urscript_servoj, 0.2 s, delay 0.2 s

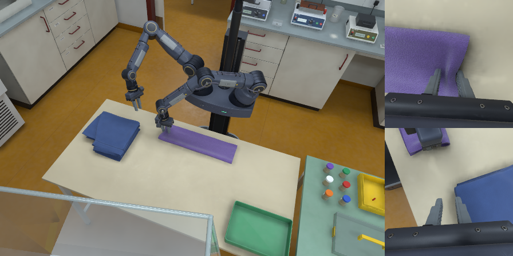R joints 98 42 67 103 -40 50 -98, 357 -466 140, 26 30 -92, 95 -26 19, 24. L joints -60 94 -13 49 -1 59 58, 372 -269 15, 0 11 -99, -1 -99 -11, 30. Torso joints 592. Base. Camera 1384 206 1410, -61 -18 -77, -33 94 5
servoj([1.7150, 0.7398, 1.1617, 1.7971, -0.7025, 0.8645, -1.7091]) # right
rq_move(199) # right
servoj([-1.0393, 1.6380, -0.2204, 0.8610, -0.0200, 1.0304, 1.0134]) # left
rq_move(186) # left
set_torso([0.592])
set_base([0.000, 0.000, 0.0000])

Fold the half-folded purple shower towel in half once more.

servoj([-1.0374, 1.6297, -0.2203, 0.8871, -0.0201, 1.0057, 1.0108]) # left
rq_move(202) # left
set_base([0.000, 0.000, -0.0002])
